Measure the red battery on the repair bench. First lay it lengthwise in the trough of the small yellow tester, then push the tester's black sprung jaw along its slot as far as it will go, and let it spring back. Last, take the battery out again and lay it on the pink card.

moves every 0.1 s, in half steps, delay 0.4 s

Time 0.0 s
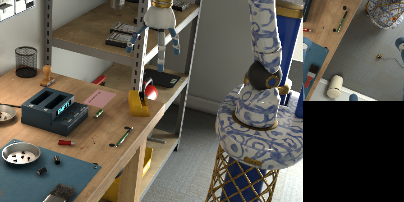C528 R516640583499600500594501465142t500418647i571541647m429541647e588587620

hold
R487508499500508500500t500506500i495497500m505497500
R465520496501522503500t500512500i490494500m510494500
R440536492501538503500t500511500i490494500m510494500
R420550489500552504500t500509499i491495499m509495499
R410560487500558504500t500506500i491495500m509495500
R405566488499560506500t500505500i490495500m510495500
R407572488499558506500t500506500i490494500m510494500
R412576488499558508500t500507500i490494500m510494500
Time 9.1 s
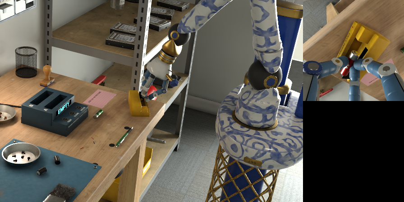C528 R515706645465594501407465491007t500482646i508505644m495505646e588586629

R496502500
hold
hold
hold
R500488500
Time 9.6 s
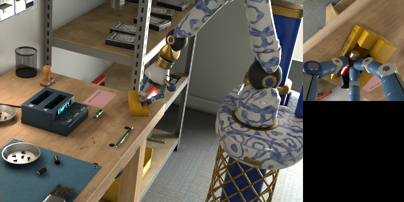C528 R513709645466594501407466491007t500482646i508505644m495505646e584587630

R501476498
R503468499
R503464497
R505472493500502500500
R506482492500504500500
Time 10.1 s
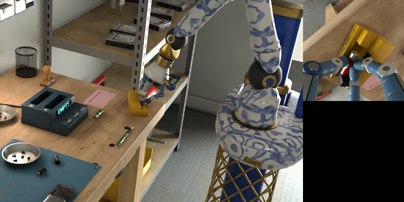C528 R513707645465594501407466491007t500482646i508505644m495505646e587587629

R504492495
hold
R500500500
hold
R500502500
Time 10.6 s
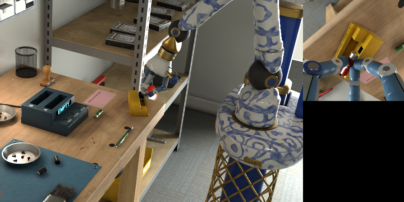C528 R515700644465594501406466492007t500482646i508505644m495505646e593585629

R500510500
R500520500
R500528500
R497532501
R496526500
R496518500
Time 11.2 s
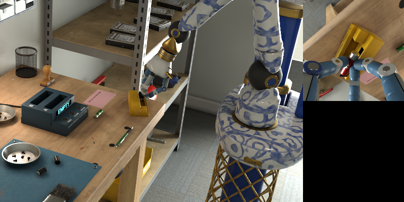C528 R515703644466594501406466492007t500482646i508505644m495505646e591585628

R496510498
R494506498
hold
hold
hold
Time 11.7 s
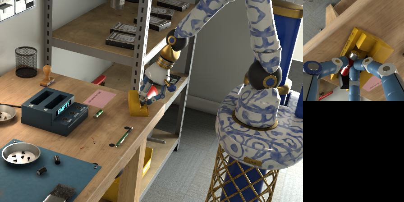C528 R514709644466594501406466492007t500482646i508505644m495505646e586587629

Rt500504498i497498498m504496497
R500498500t500499500i499500500m500499500
R502498501i501500500m499500500
R502498501m499501500
R502494501
R502492501
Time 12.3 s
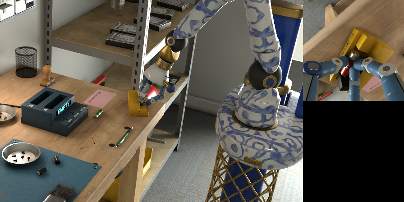C528 R513709643465594501406466492007t500482646i508505644m495505646e584587628

R504484500501500498500i503502501m495502500
R508474501501500494500t500502500i504503501m493503500
R511470500500500489500t500503501i504503502
R511472500502500486500i503502501
R508478501503500488500t500501500m498500501
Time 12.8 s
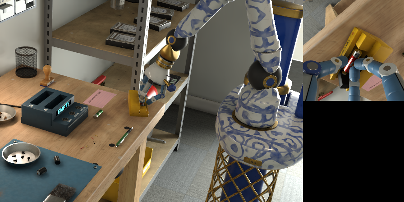C528 R514708644466594501406466492009t500481646i509505645m493506646e587587628

hold
R500498500501500498500
hold
hold
R502500501501500494500t500494500i505503500m495503500
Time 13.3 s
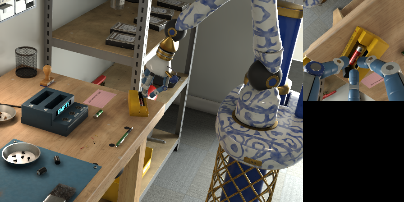C528 R517701644474597503404475492016t500484647i514508646m486509646e591586627

R504498500501500487500t500489500i510505500m490506500
R504498500503500484500t500485500i514508500m486508500
R507498499503498482500t500483500i516509501m484509500
R507496499504496480500t500483500i516509500m484509500
R507496499502498479500t500482500i516509500m484509500
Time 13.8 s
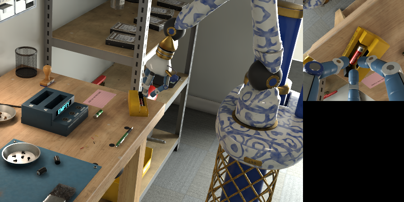C528 R517701644478598503403478492022t500480646i516510646m484510647e589586626

R509498499502498479500t500483500i516509500m484509500
R506498501504498480500t500482500i517509500m484509500
R507498499504498480500t500483500i517509500m484509500
R507500499502498481500t500483500i516509500m484509500
R504504500502498486500t500482499i515509499m484509499
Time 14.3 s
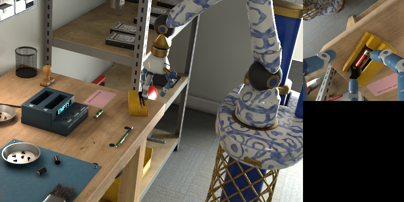C528 R520700644496600506401496490075t500453647i539523647m461523647e584588624

R502508501502500490500t500489500
R503512499t500494499
R502518501t500498500
R500524500t500499500i501501500
R500528500
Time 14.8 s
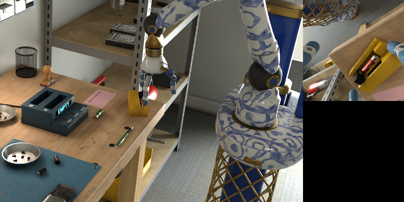C528 R522700644512599509402513488132t500425647i564537647m436537647e577591621

R500526500t500501500
R500520500
R500512500
hold
hold
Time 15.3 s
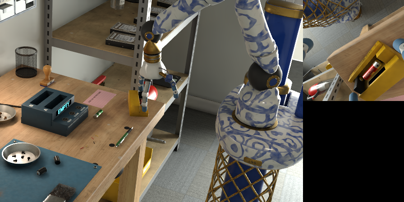C528 R522707644513599509402514488140t500421646i568539646m433539647e573593620

hold
R498500499t500506500i494497500m505497500
R496500498t500512500i489494500m510494500
R494500498t500511500i489494500m510494500
R493500495t500508500i490494500m510494500
R494500493t500505500i500500501m510494500
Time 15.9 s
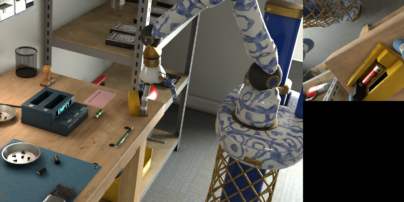C528 R522709644513599509402514488139t500423646i567539646m433539647e572593620

R495500491t500504500i502501500m498501500
R495500491t500505500
R496500494t500501500i499500500m502500500
R497500497t500498501i493496501m511495500
Rt500501501i488494501m516492500
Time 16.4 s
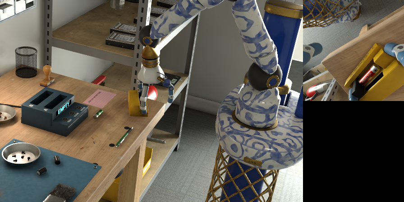C528 R520709643513599509402514488110t500437647i557532647m447530647e571594619

Rt500504501i488493501m514492500
R500500500t500507500i487493500m513493499
Rt500506499
hold
Rt500502500
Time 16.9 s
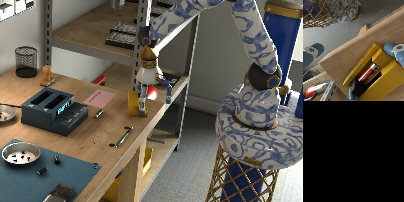C528 R519709642513599509402514488104t500439647i554531647m451528647e571594619

Rt500498501i490498501m509498501
R503500503t500488502i501504502m497505503
R508498506t500478500i512511500m484513501
R512498507500502500500t500478499i515513499m480515499
R513498506t500486498i513510498m482513497
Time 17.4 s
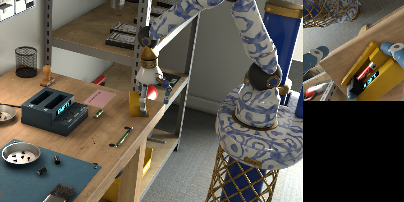C528 R519709642513599509402514488095t500446647i553526647m451524647e571594619

R510498507i506504499m487509496
R507500509m496503498
R506500511m501499500
R505498509m503498501
hold
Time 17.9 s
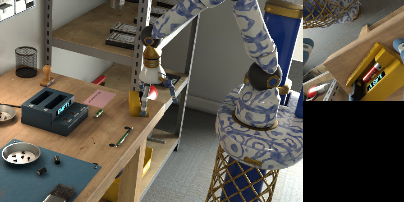C528 R522709643513599509402514489142t500421647i569540647m429541646e573593620

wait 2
R500500500t500504500i508504496m493504497
Rt500521506
Rt500525506
Rt500525504
Rt500525502i501501500
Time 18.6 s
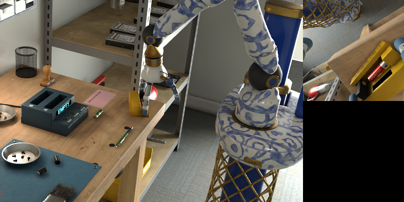C528 R523709645513599509402514489142t500420647i569540647m430541646e573593621

Rt500520500
Rt500514499
Rt500508498
Rt500506498
Rt500506498
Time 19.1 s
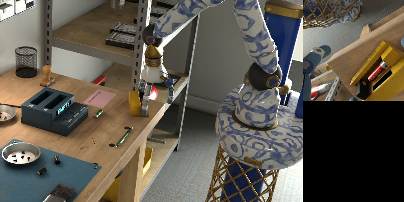C528 R523709645513599509402514489134t500453653i577544643m423544644e573593621

Rt500506497
Rt500505497
Rt500505497
R494498499498500495500t500505497
R486498498498500488500
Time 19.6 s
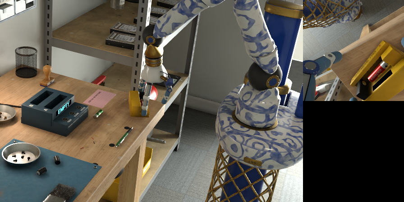C528 R523709645513599509402514489122t500471650i577545643m423544644e573593621

R477498499499502482500
R470498498497502477500
R467496497496500474500
R467496495497500477500
R476498494497500481500
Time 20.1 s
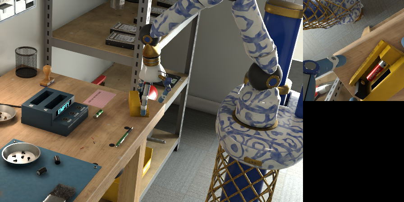C528 R521708645519598508403520489117t500479646i577545643m423544644e567596620

R485498496497500486500
R492500499
hold
hold
Ri495497503m506497503
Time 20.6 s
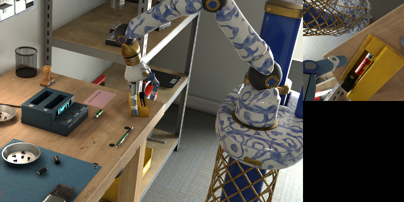C528 R514707644539592505409539489116t500479646i577545643m423544644e554606619

Ri493496503m508495503
Ri483490507m501500500
Ri483490506m501499501
Ri488493504m507496502
Rt500499500i500500498m517491506
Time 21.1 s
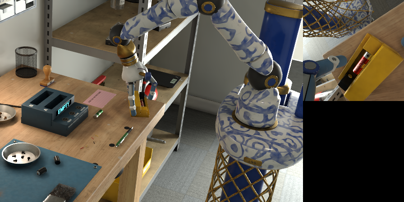C528 R513707644540591505409540489113t500479646i575543645m425543644e554606619

Rt500498501i498501499
Ri495501500m511496504
Ri489497503m505501502
Ri488496503m504503501
Ri490495503m504503501
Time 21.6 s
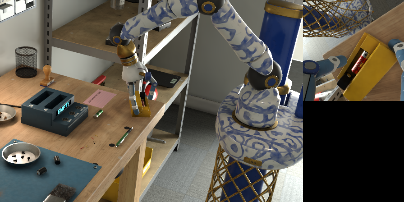C528 R513707644540591505409540489100t500479646i566536648m431538647e554606619

Rm506502501
R500498500
R498490499
R497480501
R489470504500502504500
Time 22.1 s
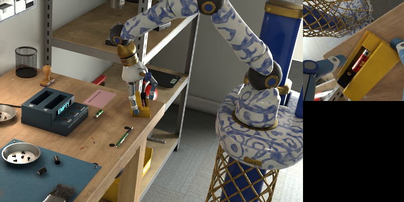C528 R514707643540591505409540489101t500477647i565534648m430539647e554606619

R479464508501504509500
R462466517500508515500
R447476523501512524500
R434484528503514529500
R429490528502514531500
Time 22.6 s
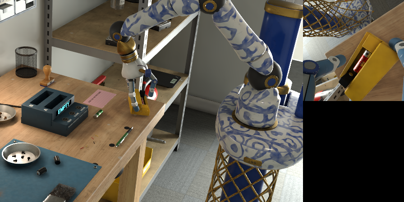C528 R512702644538592505408538490101t500477647i565534648m431541646e556604620

R428496530502514531500
R428498532503516534500
R428502530503516534500
R428504530503514534500
R434508528502512531500
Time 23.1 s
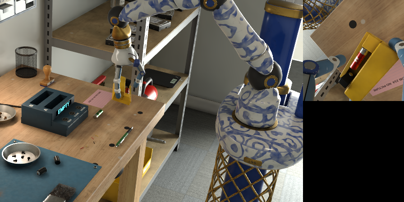C528 R495698651516599503401516502101t500477647i565533648m431541646e555605624

R442512523501512529500
R461514516502510520500
R476512509501506513500
R489506504
hold
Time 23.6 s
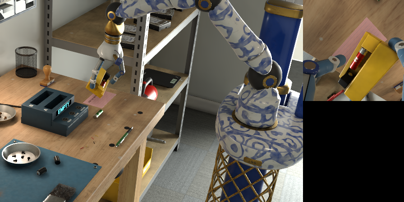C528 R475699659487599504402487515101t500477647i565533648m431541646e552607627

hold
R506504496501502509500
R511510496501502518500
R516514494502502525500
R518518493504504530500
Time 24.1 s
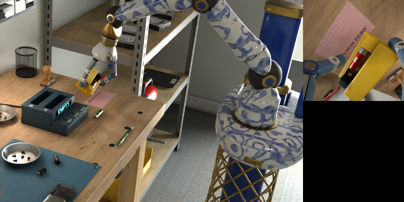C528 R470701661480598505404479518101t500477647i565533648m431541646e551608628

R519518495506504533500
R519516497507502535500
R518514499507500534500
R518514499507500529500
R515510500506500527500
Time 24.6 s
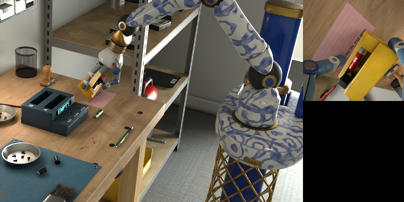C528 R473705659460591508411459520101t500477647i565532648m431541646e560600629

R511508500506500527500
R505506498505500524500
R504504495502498520500
R503504497502498516500
R503504499502500512500
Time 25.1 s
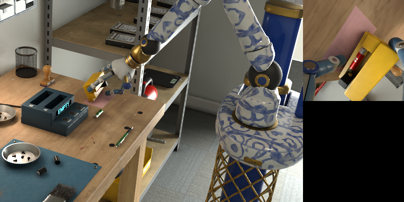C528 R477709659436576514426435517101t500477647i565533648m431541646e568599652

R501500498501500507500
R501500498
hold
hold
R497494501497500492500
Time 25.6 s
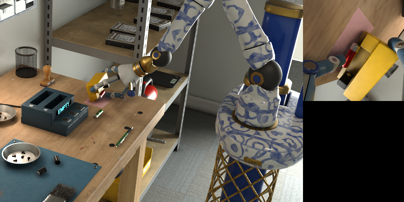C528 R478710659426565515437424515101t500477647i565532648m431540646e568602660

R495490502496500483500
R494486504496500474500
R489480504494500467500
R487474501493500471500
R485472496494500478500
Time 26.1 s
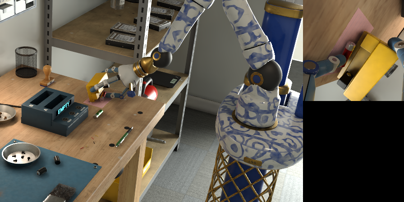C528 R477709659428567515434426516101t500477647i565532649m431540646e569600657

R487474501496500479500e477508407
R486474503496500474500
R486472507494502467500
R490472502495500465500
R501476498496498463500
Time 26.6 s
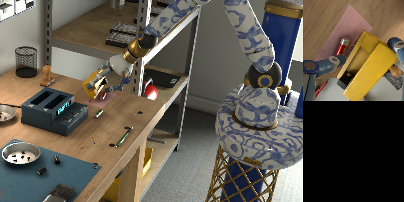C528 R475704658446584509418446518100t500477647i564532649m431540646e564597631

R521482492496494463500
R539488484497490466500
R551492478499486467500
R558496477499484467500
R561502474498486464500
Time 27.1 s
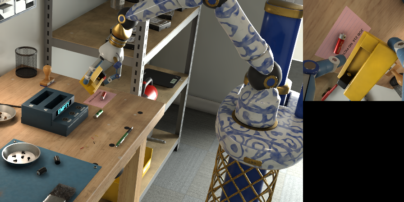C528 R474698659475597505405475519101t500477647i564532649m431540646e556604623

R561504474498486464500
R561506474497484466500
R563510475497484466500
R561512474498486464500
R559516473497486466500
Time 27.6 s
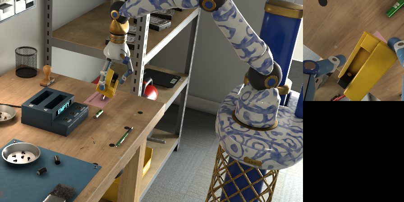C528 R490697653507600503401506508101t500477647i564532649m431540646e555605621

R551520478497486471500
R542524483499490478500
R524528489499494487500
R511528494499498493500
R505522498
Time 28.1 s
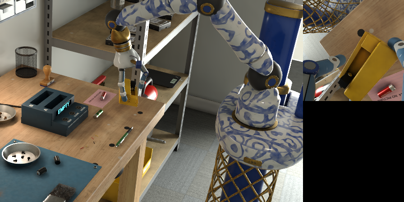C528 R507700646536593505407537494101t500477647i564532649m431541646e553608617

R502514501
hold
hold
Rt500493500i502501501m497502499
Rt500482501i506503499m490506494
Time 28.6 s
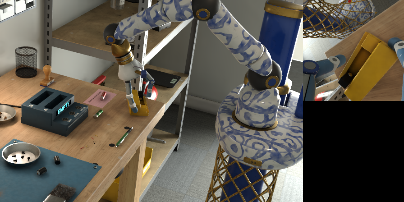C528 R512706644545589506411545491101t500477647i564532649m431541646e550611616

Rt500476503i507504498m486508492
Rt500476501i509506496
R500502500t500481501i508506497m499501500
Rt500486500i506507497m504497503
Rt500490500i502505498m505497504
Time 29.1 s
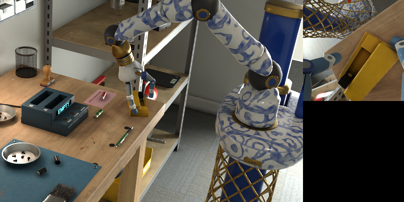C528 R512707644545589506411545491122t500460648i570535648m422546642e550611616

Rt500490500
Rt500488499m502499501
Rt500488499m501499501
Rt500488498i500501500
Rt500490498
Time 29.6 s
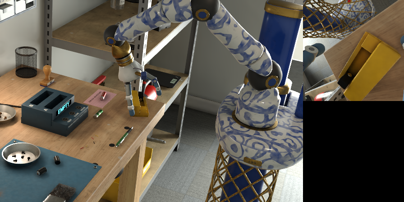C528 R512707644545589505411545491142t500436649i577544644m422546643e550611616

R500496500
R500484500
R500468500499498502500
R502450501498498510500
R503436499498500519500
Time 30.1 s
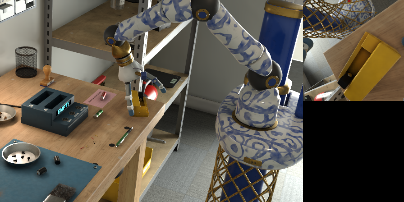C528 R512707644545589505411545491142t500419647i578545644m423545643e550611616

R504426500496500531500
R503424499494498539500
R504434502496498535500
R503452499497498527500
R500474500498498514500
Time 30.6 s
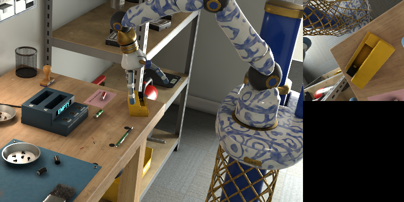C528 R512693644531595504406531489142t500418647i578545644m423545644e563599618

hold
R500500500500500500500
hold
hold
hold
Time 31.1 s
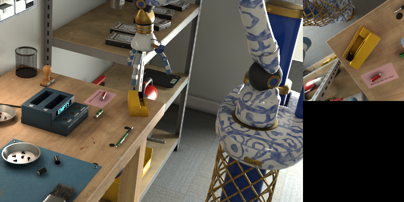C528 R512682644510599502401511487142t500418647i578545644m423545644e578590622

hold
hold
hold
hold
hold
